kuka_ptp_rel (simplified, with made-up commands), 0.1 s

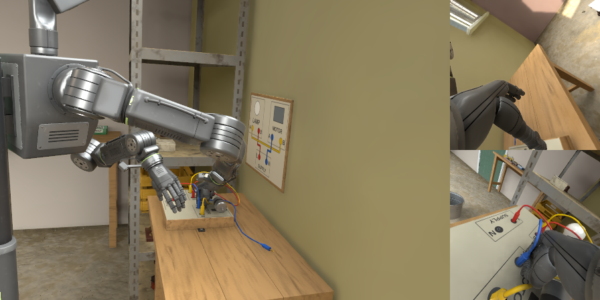R joints 71 41 -103 83 115 -37 -45, 502 -119 37, -16 6 -99, 35 94 0, 0, tips 11 39 88, 16 45 92, 5 38 52, -9 36 47, -18 35 43. L joints 36 5 -73 111 31 -72 -20, 324 -170 109, 33 -6 -94, 18 98 0, 81, tips 13 10 103, 18 -89 104, 3 -90 105, -11 -90 102, -24 -88 86. Torso joints 773. Base. Camera -268 -942 492, 71 67 -21, 69 -72 7

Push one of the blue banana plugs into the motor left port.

; hold
